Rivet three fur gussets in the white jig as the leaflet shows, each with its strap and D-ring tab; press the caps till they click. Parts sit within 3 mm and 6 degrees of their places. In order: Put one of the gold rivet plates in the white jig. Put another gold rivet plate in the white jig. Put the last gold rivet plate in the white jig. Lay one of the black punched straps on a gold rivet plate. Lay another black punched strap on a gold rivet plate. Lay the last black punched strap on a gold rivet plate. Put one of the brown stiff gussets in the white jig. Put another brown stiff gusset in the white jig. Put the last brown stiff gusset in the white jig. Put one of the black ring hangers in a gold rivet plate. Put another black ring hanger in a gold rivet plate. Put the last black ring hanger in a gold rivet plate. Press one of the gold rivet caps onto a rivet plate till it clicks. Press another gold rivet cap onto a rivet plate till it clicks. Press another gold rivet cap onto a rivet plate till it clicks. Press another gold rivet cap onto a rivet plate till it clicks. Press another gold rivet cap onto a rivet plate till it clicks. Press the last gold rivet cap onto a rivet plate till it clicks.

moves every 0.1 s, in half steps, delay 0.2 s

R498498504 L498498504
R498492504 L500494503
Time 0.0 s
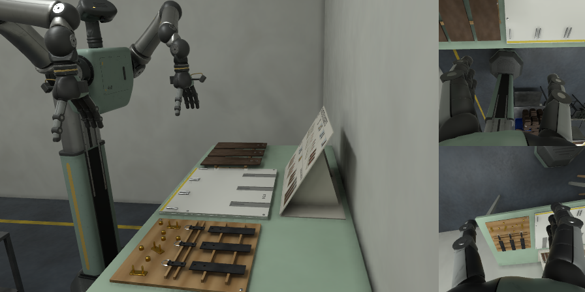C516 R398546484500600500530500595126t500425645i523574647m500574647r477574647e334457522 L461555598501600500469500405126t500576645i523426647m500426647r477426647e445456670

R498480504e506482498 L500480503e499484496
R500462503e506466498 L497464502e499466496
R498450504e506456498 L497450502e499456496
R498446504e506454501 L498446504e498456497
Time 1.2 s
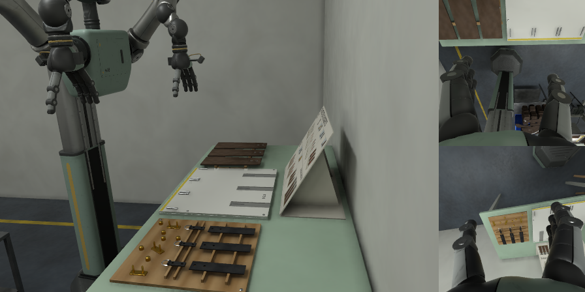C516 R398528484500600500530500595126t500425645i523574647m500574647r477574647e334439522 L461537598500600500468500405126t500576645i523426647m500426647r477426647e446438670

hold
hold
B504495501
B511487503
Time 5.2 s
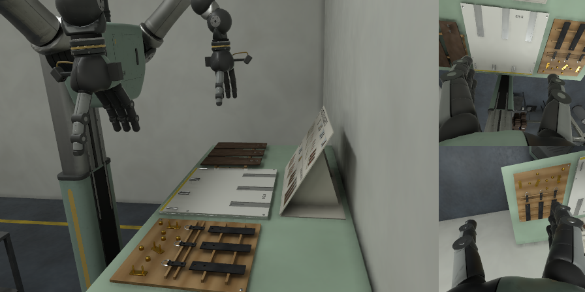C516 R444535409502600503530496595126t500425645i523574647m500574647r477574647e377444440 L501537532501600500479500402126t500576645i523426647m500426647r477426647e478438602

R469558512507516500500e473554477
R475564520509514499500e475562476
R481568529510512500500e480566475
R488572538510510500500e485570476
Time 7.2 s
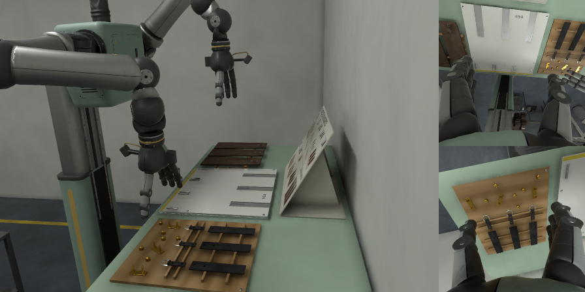C516 R458586454498599513530488595126t500425645i523574647m500574647r477574647e391498423 L501537532501600500479501402126t500576645i523426647m500426647r477426647e478438602

R518494514489490498500
R515492511490492497500
R511492509492494499500
R508492507494496499500e520490500
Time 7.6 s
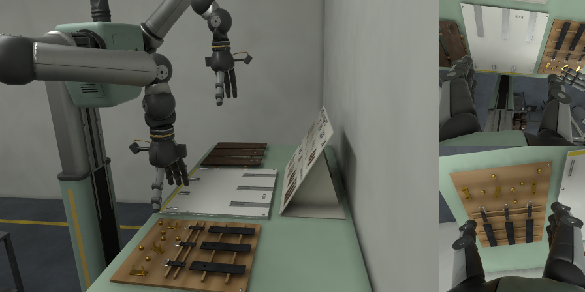C516 R463585457499600504523496597126t500425645i523574647m500574647r477574647e400497423 L501537532501600500479500402126t500576645i523426647m500426647r477426647e478438602

R504496505496498498500
R502496503
hold
hold
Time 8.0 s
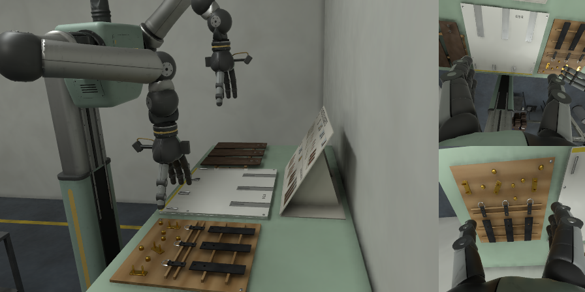C516 R465584458500600500520500598126t500425645i523574647m500574647r477574647e403495423 L501537532501600500479501402126t500576645i523426647m500426647r477426647e478438602

hold
hold
hold
R496496505
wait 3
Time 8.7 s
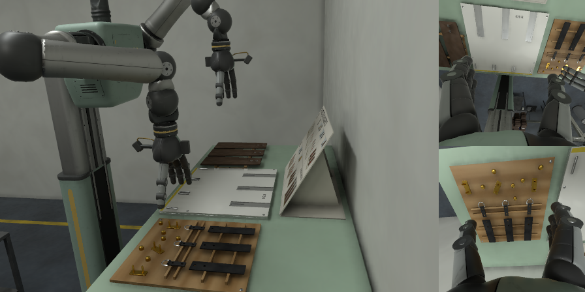C516 R465584458500600500520500598126t500425645i523574647m500574647r477574647e403495423 L501537532501600500479500402126t500576645i523426647m500426647r477426647e478438602

Ri500502499r500502499
Ri500509496r500509496
Ri500514493r500514493
Ri500519489r500519489
Ri500515491r500515491
Ri500513491r500513491
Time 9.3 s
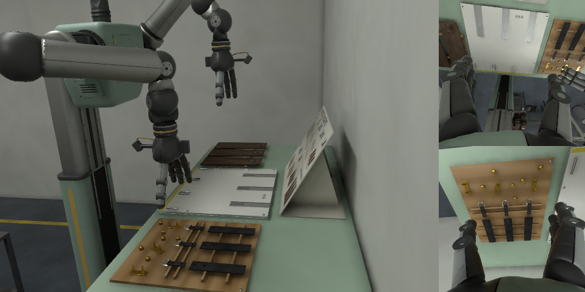C516 R465584458500600500520500598126t500425645i523584642m500574647r477584642e403495423 L501537532501600500479500402126t500576645i523426647m500426647r477426647e478438602

Ri500509493r500509493
Ri500507494r500507494
hold
R498502507t500503500i500502498m500497500r500502498 L500502510
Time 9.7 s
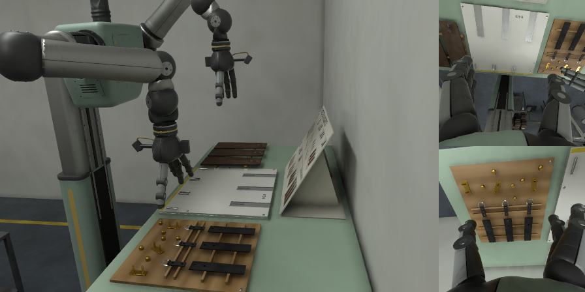C516 R465584458500600500520500598126t500424645i523599632m500574647r477599632e403495423 L501537532501600500479500402126t500576645i523426647m500426647r477426647e478438602

R497510512t500507500m500494500 L500508524
R495526524503500500500t500509500m500491500 L503516545
R494544539506500498500t500510500m500490500 L507526567
R491560551508500497500t500510500m500490500 L510534585
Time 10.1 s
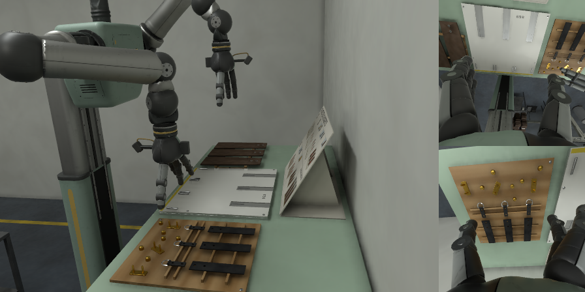C516 R464586459500600500520500598122t500429645i523602629m500569647r477602629e405496424 L501538535501600500479501402126t500576645i523426647m500426647r477426647e479438606

R489570560508500497500t500508500m500490500 L511540596
R489570560508500497500t500506499m500489499 L511542601
R490568554506500495500t500506499m500489499 L511544603
R492556540505500496500t500506500m500489500 L510542602
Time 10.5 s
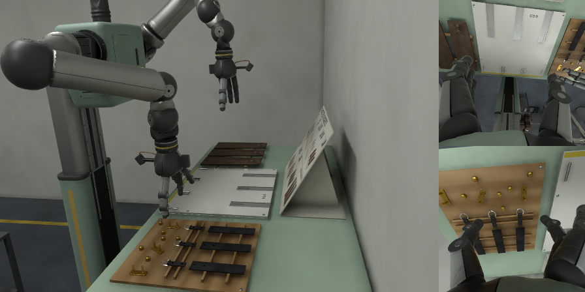C516 R463597469501600505520495598101t500439646i523602629m500558647r477602629e408500424 L504545550501600500479500402126t500576645i523426647m500426647r477426647e483440618

R494542522t500508500m500490500e516514505 L511542603e520536585
R497524510t500508500m500489500e510504503 L511542603e525558596
Rt500509500m500489500 L511544603e521570601
Rt500509499m500488500 L511542603e509568597
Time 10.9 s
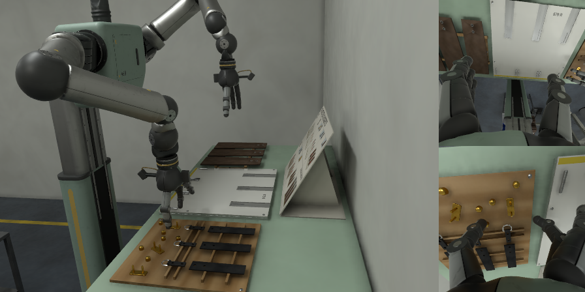C516 R462610477502600509520491597081t500446645i523602629m500544646r477602629e412505426 L506554572501600500479500402126t500576645i523426647m500426647r477426647e486445636

Rt500509499m500488500 L511542603e498564593
Rt500509500m500488500 L510542602501500502500e489560587
Rt500509500m500488500 L510542599e482562585
Rt500510500m500489500 L511542601500498500500e472548577
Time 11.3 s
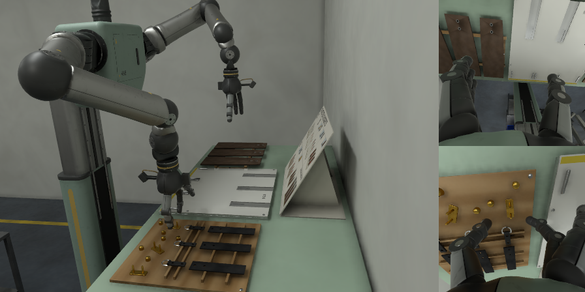C516 R462611478503600509520491597058t500455645i523602629m500531647r477602629e412506426 L509564595501600500479500402126t500576645i523426647m500426647r477426647e488459659

Rt500511500m500495500 L511544601e467546574
Rt500512500m500496500 L513542602e463552572
Rt500512500 L511542601
Rt500512500m500498500 L511540596
